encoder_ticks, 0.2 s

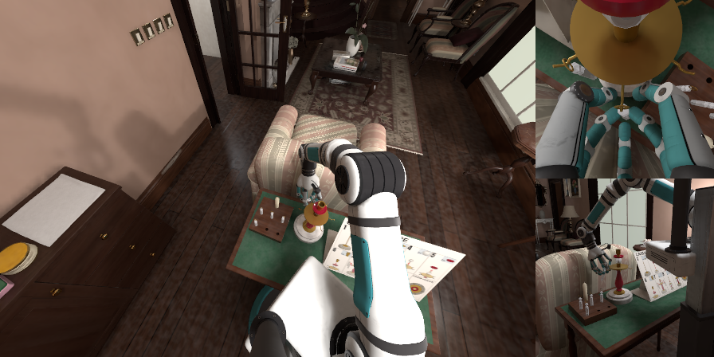R joints -48 54 82 -4 70 -42, 417 368 923, -24 -37 -90, -8 93 -36, 33, tips 0 -30 147, 29 -10 147, 8 10 146, -18 25 146, -12 -4 147. Torso joints 771. Base. Camera -6 239 1705, 40 38 -83, 69 -73 0
1505,2661,2981,1999,2839,1568,33,0,-30,147,29,-10,147,8,10,146,-18,25,146,-12,-4,147,771,0,0,2048

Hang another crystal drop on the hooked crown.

1505,2662,2988,1999,2831,1570,18,0,-30,147,29,-10,147,2,4,142,-18,24,146,-6,0,144,771,0,0,2048
